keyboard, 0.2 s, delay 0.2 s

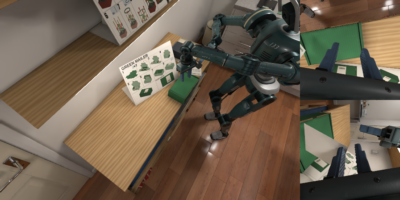R 340 800 812, -60 23 -77, 4 -95 -31, 20. L 220 793 665, 13 98 -13, -85 4 -53, 43. Base. Camera 1863, 0 85 53, 100 0 0

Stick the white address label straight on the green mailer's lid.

R> a12 r1 s24 L> d8 r2 w21 k1 q6
